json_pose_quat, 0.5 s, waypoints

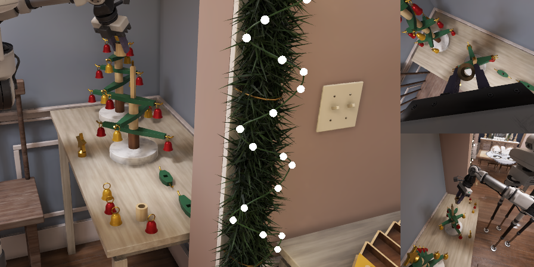R 732 85 401, 49 12 -87, 25 -97 1, 32. Base. Camera -274 -1118 800, 70 59 -41, 66 -75 4
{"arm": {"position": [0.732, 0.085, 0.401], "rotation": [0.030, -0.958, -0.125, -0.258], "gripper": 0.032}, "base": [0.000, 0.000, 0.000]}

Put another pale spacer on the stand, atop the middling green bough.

{"arm": {"position": [0.770, 0.073, 0.384], "gripper": 0.000}}
